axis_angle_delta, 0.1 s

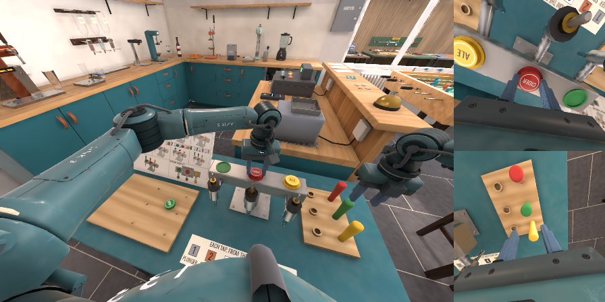R 441 -340 186, 0 0 -100, -10 -100 0, 46. L 482 -15 199, 0 0 -100, -11 99 0, 42. Base. Head 11 40. Camera 113 16 590, 75 15 -64, 19 -98 0

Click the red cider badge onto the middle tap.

right position: 0.0 0.0 0.0
left position: 0.0 0.0 -1.2; rotation: 0.85 0.44 -0.28 0.1; gripper: 3.2
base: 0.0 0.0 0.0
